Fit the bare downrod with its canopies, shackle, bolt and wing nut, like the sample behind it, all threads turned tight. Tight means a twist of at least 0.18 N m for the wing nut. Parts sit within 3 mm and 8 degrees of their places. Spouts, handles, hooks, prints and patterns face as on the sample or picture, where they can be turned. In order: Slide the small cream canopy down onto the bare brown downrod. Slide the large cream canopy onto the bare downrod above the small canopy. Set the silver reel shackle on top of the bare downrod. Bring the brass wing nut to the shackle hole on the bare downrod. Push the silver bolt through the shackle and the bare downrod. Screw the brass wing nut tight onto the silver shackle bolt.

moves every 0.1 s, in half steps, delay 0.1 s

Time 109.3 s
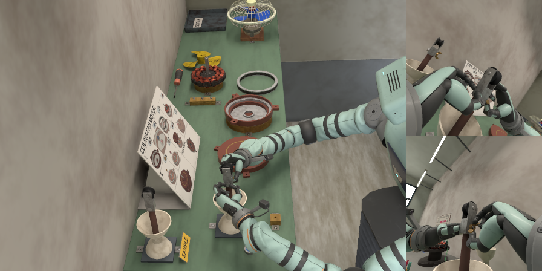C537 R498762539482521404436423495007t510524591i515552591m505537563e572788630 L497762533508500600597524492003t517472590i515452592m505463553e579798466

Rt517509496
Ri496502501
Rt516510496 Lt502487493
R500498502499502494500t516510495
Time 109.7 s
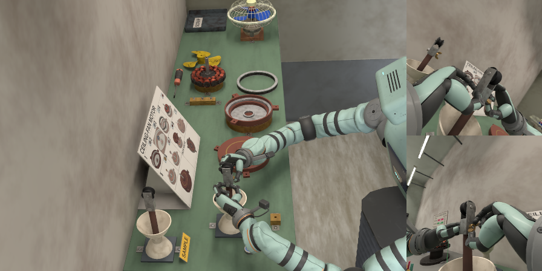C537 R498762539482520404432427497008t512524591i515553592m505537563e572787631 L497762533508500600597524492003t517472590i515452592m505463553e580798466

R500498502498504484500t515511495
R500496502496506472500
R500496502495508464500t515511494
R498498502493508465500t516512494
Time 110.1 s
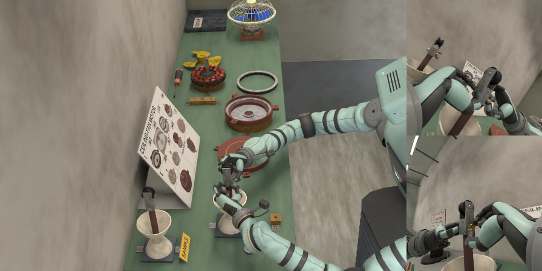C537 R498762539482521404423436500008t512524591i515553592m505537563e571782634 L497762533508500600597524492003t517472590i515452592m505463553e580798466

R500498502495506477500
Ri497500500
Rt516513493
hold
